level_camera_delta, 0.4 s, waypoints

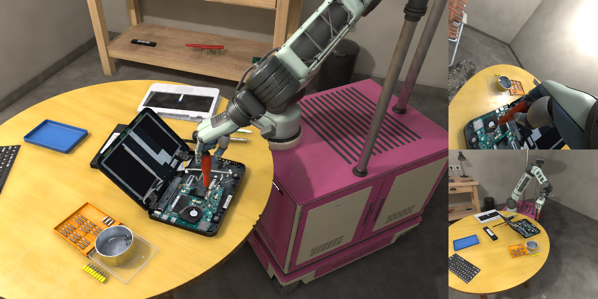R -29 547 597, -12 99 3, -98 -11 -17, 2, tips 14 33 104, 16 62 108, 3 34 53, -8 32 49, -18 32 45. Camera 1523, 0 66 75, 100 0 0

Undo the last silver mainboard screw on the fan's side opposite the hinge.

R500520495501557500498t501512495i500487498m500500500r500500500l500500500
